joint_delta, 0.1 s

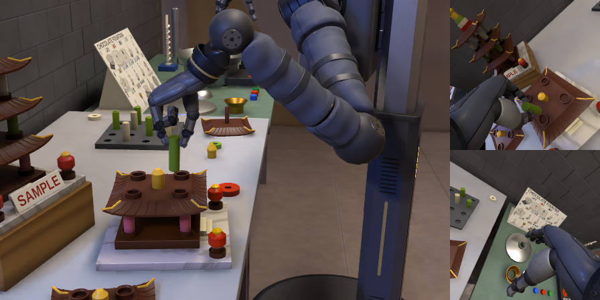R joints 95 84 -74 131 -102 79 -135, 437 -319 317, 0 0 -100, 100 5 0, 96, tips 15 -12 123, 21 106 124, 4 106 125, -13 107 122, -28 104 102. L joints -37 35 83 121 75 -96 -16, 215 574 210, 1 -1 -100, -99 -16 0, 6, tips 15 -32 124, 16 -62 125, 6 -45 64, -10 -42 58, -21 -41 52. Torso joints 672. Base. Camera -231 1452 540, 35 -87 -34, -93 -37 0

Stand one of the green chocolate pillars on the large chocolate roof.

R500500500500500500500500 L496476495489486513469494t500494498i500505499m500500500r500500500l501501501 B500500500
